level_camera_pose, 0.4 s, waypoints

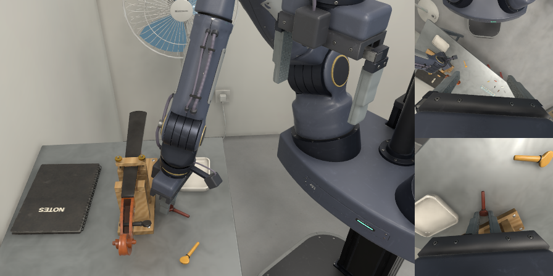R -96 671 581, -21 98 3, -41 -6 -91, 20. L 135 267 416, 0 100 0, 63 0 -78, 110. Camera 687, -1 63 77, 100 1 0
R476668395479598503459494409020 L534567354500600500563500422110

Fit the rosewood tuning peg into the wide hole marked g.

R478660392480598499496498400000
